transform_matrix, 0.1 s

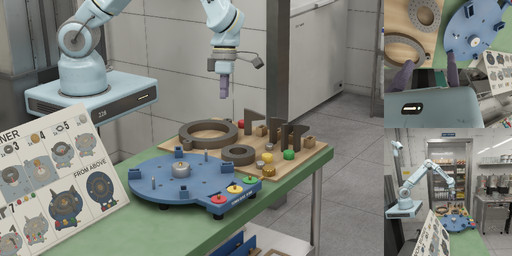R 589 16 205, 11 -25 -96, 50 -82 27, 72. Base. Camera 1540 -1277 746, -59 72 -37, 78 62 -4
matrix: 0.860 0.498 0.112 0.589 0.510 -0.825 -0.246 0.016 -0.030 0.269 -0.963 0.205; gripper: 0.072
base: 0.000 0.000 0.000

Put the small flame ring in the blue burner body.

matrix: 0.844 0.532 0.072 0.596 0.536 -0.829 -0.160 0.046 -0.026 0.173 -0.985 0.165
